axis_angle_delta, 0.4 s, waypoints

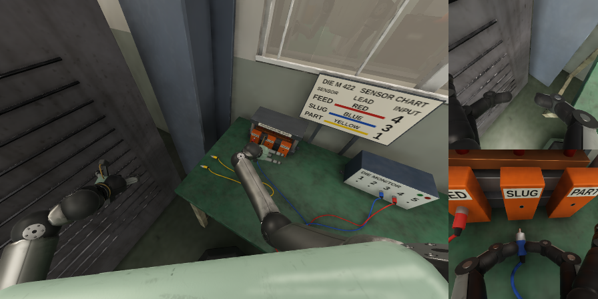R 644 -287 35, 48 -51 -71, -63 -77 12, 7, tips 0 -16 129, 23 103 128, 0 9 131, -23 104 128. L 476 370 167, 75 6 -66, 0 -100 -9, 31, tips 0 25 129, 23 -102 129, 0 -24 131, -23 -103 129. Base. Camera 130 -6 719, 63 -6 -77, -9 -100 0

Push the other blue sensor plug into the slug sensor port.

right position: 0.4 -0.3 -0.3; rotation: 0.06 0.07 -1.00 0.5; gripper: 0.0; thumb: 0.0 2.0 -1.5; index: 0.0 0.0 0.0; middle: 0.0 -3.0 -2.6; ring: 0.0 0.0 0.0
left position: 0.0 0.0 0.0; gripper: 3.2; thumb: 0.0 0.0 0.0; index: 0.0 0.0 0.0; middle: 0.0 0.0 0.0; ring: 0.0 0.0 0.0
base: 0.0 0.0 0.0
